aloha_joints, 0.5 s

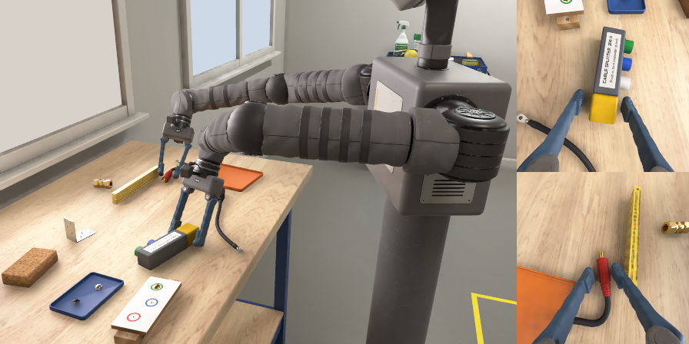R joints 73 50 -82 41 -82 89 -131, 653 -456 23, 21 55 -81, 98 -12 17, 33. L joints 92 -9 -114 73 -134 105 103, 554 -52 22, 29 37 -88, 78 -62 0, 70. Camera 429 963 619, -5 -92 -39, -100 4 2
[1.607, -0.158, -1.992, 1.281, -2.346, 1.836, 1.804, 0.57, 1.269, 0.881, -1.427, 0.710, -1.438, 1.548, -2.292, 0.27]

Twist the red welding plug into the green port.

[1.606, -0.164, -1.994, 1.266, -2.338, 1.840, 1.788, 0.15, 1.266, 0.876, -1.426, 0.705, -1.436, 1.545, -2.293, 0.00]
